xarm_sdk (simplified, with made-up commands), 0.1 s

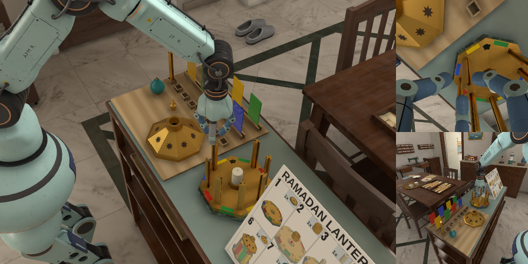R 456 -238 171, -2 0 -100, 39 -92 -1, 30, tips 0 -23 147, 20 11 147, -20 12 147. Base. Camera 29 -915 1052, 33 59 -74, 87 -50 -1
arm.set_servo_cartesian([456.1, -238.0, 171.4, -179.3, 1.0, 22.7])
arm.set_gripper_position(181)
arm.move_thumb(0.0, -23.3, 146.6)
arm.move_index(20.2, 11.3, 147.1)
arm.move_middle(-19.8, 11.7, 146.7)
base.move(0.0, 0.0, 0.0)

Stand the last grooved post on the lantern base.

arm.set_servo_cartesian([465.1, -190.8, 185.4, -179.3, 1.0, 27.7])
arm.set_gripper_position(187)
arm.move_thumb(0.0, -23.7, 146.6)
arm.move_index(20.8, 11.5, 147.0)
arm.move_middle(-20.3, 12.1, 146.7)
base.move(-0.1, -0.2, 0.0)
